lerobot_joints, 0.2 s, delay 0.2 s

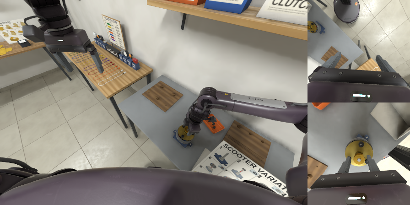R joints 82 50 -103 114 -74 -13 61, 393 -192 158, 0 0 -100, -100 -4 0, 50. L joints -18 146 34 100 -82 52 130, 450 280 530, 0 0 -100, 0 100 0, 110. Torso joints 905. Base. Camera 131 4 758, 61 3 -80, 6 -100 0
{"right_j1.pos": 82.0, "right_j2.pos": 49.9, "right_j3.pos": -103.3, "right_j4.pos": 113.8, "right_j5.pos": -74.1, "right_j6.pos": -12.5, "right_j7.pos": 60.6, "right_grip.pos": 45, "left_j1.pos": -17.6, "left_j2.pos": 145.9, "left_j3.pos": 34.5, "left_j4.pos": 99.7, "left_j5.pos": -82.4, "left_j6.pos": 51.8, "left_j7.pos": 130.0, "left_grip.pos": 100, "t1.pos": 905.1, "forward.pos": 0.0, "left.pos": 0.0, "turn_left.pos": 0.0}

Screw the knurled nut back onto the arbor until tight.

{"right_j1.pos": 96.1, "right_j2.pos": 50.8, "right_j3.pos": -111.0, "right_j4.pos": 121.3, "right_j5.pos": -74.0, "right_j6.pos": -5.4, "right_j7.pos": 66.9, "right_grip.pos": 45, "left_j1.pos": -17.7, "left_j2.pos": 145.5, "left_j3.pos": 34.6, "left_j4.pos": 100.2, "left_j5.pos": -82.1, "left_j6.pos": 51.4, "left_j7.pos": 130.4, "left_grip.pos": 100, "t1.pos": 908.1, "forward.pos": 0.0, "left.pos": 0.0, "turn_left.pos": 0.0}
